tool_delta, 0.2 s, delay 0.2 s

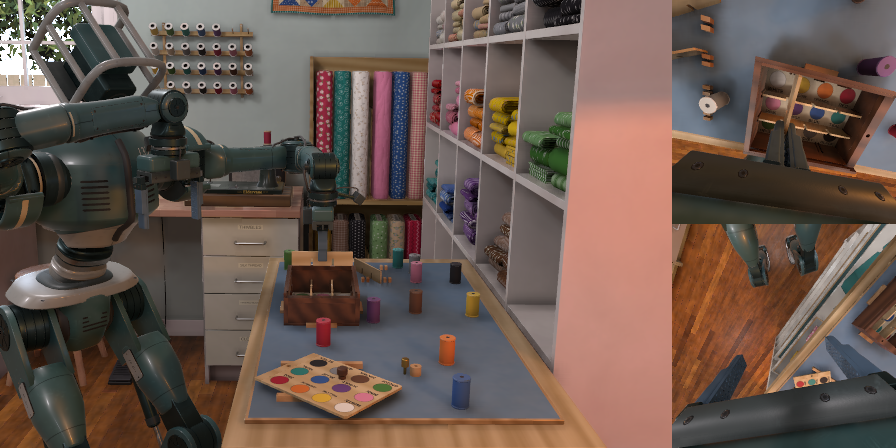R -309 293 1342, 0 100 0, 66 0 75, 110. L -25 440 1623, 0 100 0, 2 0 -100, 3. Base. Camera 560, 0 22 98, 100 -1 0

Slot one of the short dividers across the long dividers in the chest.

R500500500 L500500510499499500497 B500500500
